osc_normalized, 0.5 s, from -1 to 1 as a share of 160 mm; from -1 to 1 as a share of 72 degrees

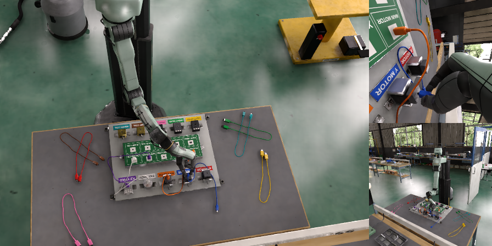R 581 409 904, 66 24 -71, -25 96 9, 4, tips 21 39 149, 21 71 151, 9 54 76, -14 52 67. Base. Camera 1324 311 2754, -49 3 -87, -9 99 8

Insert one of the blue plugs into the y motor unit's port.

[0.014, 0.000, 0.050, -0.009, 0.036, 0.006, 0.83, -0.009, -0.018, -0.004, -0.004, 0.042, -0.004, -0.006, -0.006, 0.044, 0.000, -0.011, 0.049, 0.000, 0.000, 0.000]
